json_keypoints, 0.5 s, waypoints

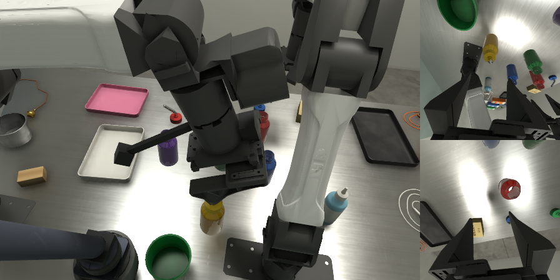R 398 -296 117, -4 -2 -100, 4 100 -2, 75. L 116 -158 162, 7 -37 -93, 99 14 2, 75. Camera -131 -181 527, 66 8 -74, 17 -98 4
{"right": {"points": [402.9, -293.3, 236.9, 395.8, -343.0, 118.0, 399.6, -248.1, 116.1]}, "left": {"points": [107.2, -114.0, 273.2, 162.7, -151.7, 163.0, 68.6, -164.5, 160.9]}}

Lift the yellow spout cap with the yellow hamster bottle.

{"left": {"points": [103.4, -116.1, 204.9, 154.9, -153.0, 93.9, 68.1, -167.8, 93.4]}}
